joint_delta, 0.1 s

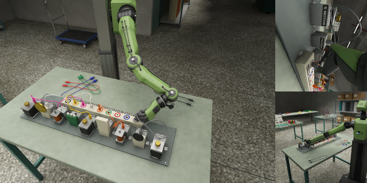R joints 11 59 46 -109 41, 150 -705 80, -84 23 -48, -25 -97 -3, 5, tips 15 32 124, 16 60 125, 7 44 67, -10 41 62. Torso joints 692. Base. Camera 173 -1316 796, -2 75 -66, 100 2 -1

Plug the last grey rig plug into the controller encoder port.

R501497508514497512t500492501i499510500m500499503r500499504 T508 B500500500
